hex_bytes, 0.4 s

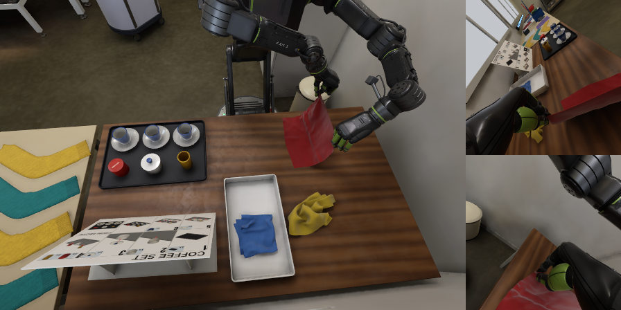R 347 638 591, 0 100 -7, 100 1 6, 0, tips 15 41 125, 19 50 125, 6 45 63, -10 43 56, -22 42 51. L 366 627 365, 2 100 -6, 96 0 29, 0, tips 12 -44 125, 22 -51 126, 5 -53 128, -13 -47 122, -27 -49 110. Base. Camera 802, 1 90 44, 100 -1 0

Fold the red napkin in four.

82B95295A800800800FFF8008008008008008008008008008008008008008008007D294A964800800800FEF800800800800800800800800800800800800800800800800800800
